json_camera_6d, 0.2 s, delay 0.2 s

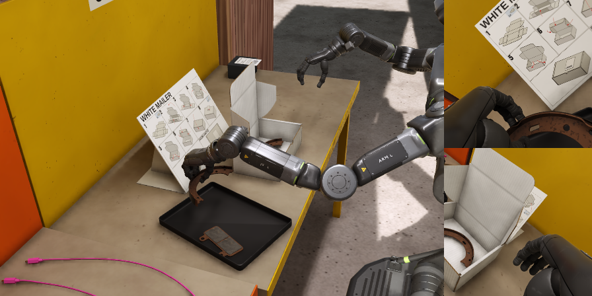R 332 -244 1898, -17 91 37, -98 -18 -3, 48, tips 15 15 125, 21 78 126, 4 78 125, -13 79 122, -27 80 109. L -73 92 1564, -11 80 59, 85 38 -36, 17, tips 16 -33 123, 23 -65 124, 6 -65 124, -10 -42 56, -22 -41 51. Base. Camera 1810, -5 -85 -52
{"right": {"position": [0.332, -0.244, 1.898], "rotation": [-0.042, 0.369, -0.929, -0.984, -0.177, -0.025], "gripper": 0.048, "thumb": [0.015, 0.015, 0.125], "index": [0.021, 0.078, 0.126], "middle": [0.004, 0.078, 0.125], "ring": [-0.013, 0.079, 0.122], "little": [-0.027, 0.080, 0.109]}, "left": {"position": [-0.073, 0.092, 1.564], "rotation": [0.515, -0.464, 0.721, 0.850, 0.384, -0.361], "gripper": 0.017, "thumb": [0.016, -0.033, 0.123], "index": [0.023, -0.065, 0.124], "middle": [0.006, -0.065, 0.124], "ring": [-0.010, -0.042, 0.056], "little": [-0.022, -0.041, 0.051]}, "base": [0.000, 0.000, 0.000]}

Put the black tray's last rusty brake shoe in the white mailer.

{"right": {"position": [0.332, -0.244, 1.897], "rotation": [-0.042, 0.370, -0.928, -0.984, -0.177, -0.025], "gripper": 0.048, "thumb": [0.015, 0.015, 0.125], "index": [0.021, 0.078, 0.126], "middle": [0.004, 0.078, 0.125], "ring": [-0.013, 0.079, 0.122], "little": [-0.027, 0.080, 0.109]}, "left": {"position": [0.029, 0.060, 1.584], "rotation": [0.449, -0.484, 0.751, 0.889, 0.328, -0.320], "gripper": 0.002, "thumb": [0.018, -0.060, 0.111], "index": [0.022, -0.050, 0.119], "middle": [0.005, -0.051, 0.118], "ring": [-0.011, -0.042, 0.057], "little": [-0.021, -0.041, 0.051]}, "base": [0.000, 0.000, 0.000]}
